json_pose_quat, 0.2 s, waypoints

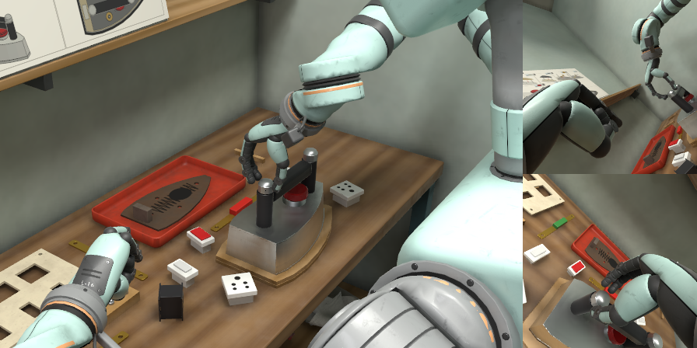R 458 -143 142, -1 -1 -100, 99 -10 -1, 29, tips 13 19 105, 20 60 105, 5 60 105. L 451 131 166, 33 -78 -53, -20 48 -85, 0, tips 18 -37 67, 15 -39 104, 5 -37 62. Base. Camera -43 596 650, 49 -72 -49, -82 -58 3
{"right": {"position": [0.458, -0.143, 0.142], "rotation": [0.000, -0.742, -0.670, 0.007], "gripper": 0.029, "thumb": [0.013, 0.019, 0.105], "index": [0.020, 0.060, 0.105], "middle": [0.005, 0.060, 0.105]}, "left": {"position": [0.451, 0.131, 0.166], "rotation": [0.098, -0.174, 0.856, -0.477], "gripper": 0.000, "thumb": [0.018, -0.037, 0.067], "index": [0.015, -0.039, 0.104], "middle": [0.005, -0.037, 0.062]}, "base": [0.000, 0.000, 0.000]}

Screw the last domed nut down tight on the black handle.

{"right": {"position": [0.458, -0.144, 0.140], "rotation": [0.004, -0.561, -0.828, 0.003], "index": [0.020, 0.061, 0.105]}, "left": {"index": [0.015, -0.039, 0.105], "middle": [0.005, -0.036, 0.062]}}
